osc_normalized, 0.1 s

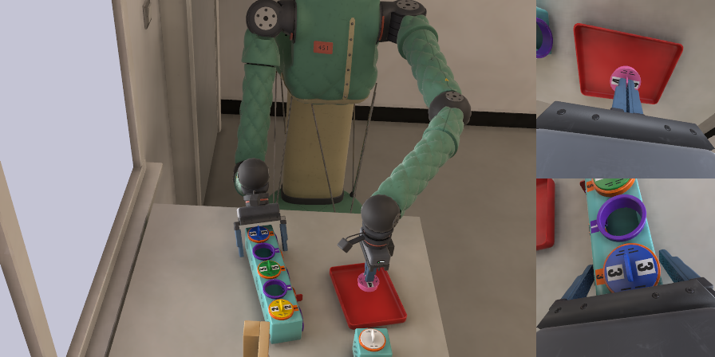R 909 -257 884, 67 13 -73, 19 -98 0, 110. L 1048 6 931, -1 0 -100, -99 -11 1, 2. Camera 2148 -302 2102, -79 3 -62, 2 100 3

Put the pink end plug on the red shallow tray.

[-0.027, -0.006, 0.028, 0.000, 0.000, 0.000, -1.00, 0.000, 0.000, -0.031, 0.000, 0.000, 0.000, 1.00]
